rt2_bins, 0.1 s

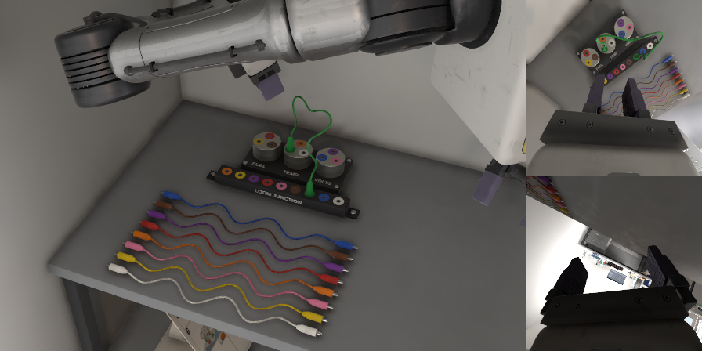R 126 -67 983, -36 61 -71, -31 -79 -53, 94. L 456 241 1078, 3 -37 -93, -100 -6 -1, 31. Base. Camera -582 568 1827, 71 -22 -66, -29 -96 0

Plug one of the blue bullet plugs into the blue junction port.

0 128 128 128 128 128 128 0 116 124 128 132 129 147 171 128 128 128
